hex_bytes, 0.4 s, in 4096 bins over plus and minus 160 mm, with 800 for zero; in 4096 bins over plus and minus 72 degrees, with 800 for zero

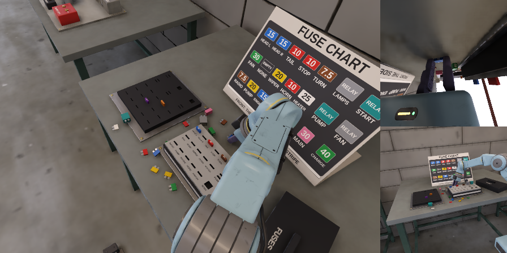R 134 576 423, -35 88 31, -66 0 -75, 18. Base. Camera 585, 1 78 63, 100 -2 0

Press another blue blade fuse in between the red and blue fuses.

7A480E7508008047F6DD3800800800
